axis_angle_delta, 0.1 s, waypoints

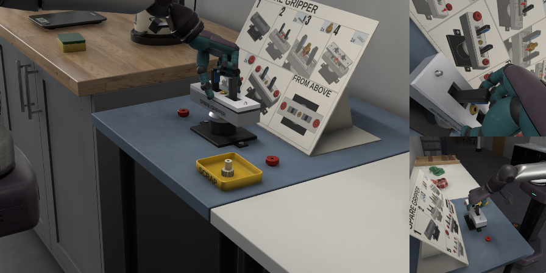R 628 147 102, 0 -40 -92, 100 1 0, 34, tips 15 12 124, 15 78 126, 7 45 63, -10 43 56, -22 42 51. Base. Camera -121 -1021 577, 47 79 -39, 86 -51 1

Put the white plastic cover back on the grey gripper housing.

position: 0.0 0.0 0.0; rotation: 0.27 0.76 0.59 0.8; gripper: 3.6; thumb: 0.0 -0.2 0.0; index: 0.0 0.2 0.0; middle: 0.0 0.0 0.1; ring: 0.0 -0.1 0.0; little: 0.0 0.0 0.0
base: 0.0 0.0 0.0
